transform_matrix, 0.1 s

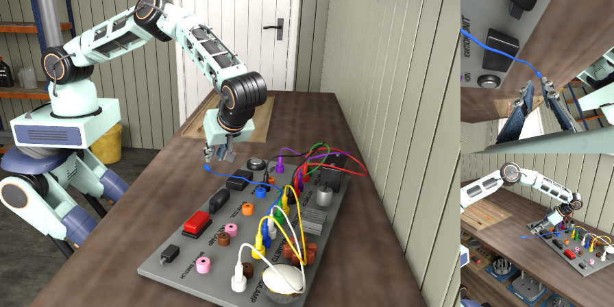R 485 -190 75, -28 62 -73, -91 -42 0, 19. Base. Camera 600 -1015 446, -8 91 -40, 100 9 0
matrix: 0.302 -0.910 -0.285 0.485 -0.669 -0.415 0.616 -0.190 -0.679 0.004 -0.734 0.075; gripper: 0.019
base: 0.000 0.000 0.000

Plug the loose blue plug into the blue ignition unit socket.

matrix: 0.288 -0.916 -0.277 0.484 -0.657 -0.400 0.639 -0.185 -0.697 -0.002 -0.717 0.063
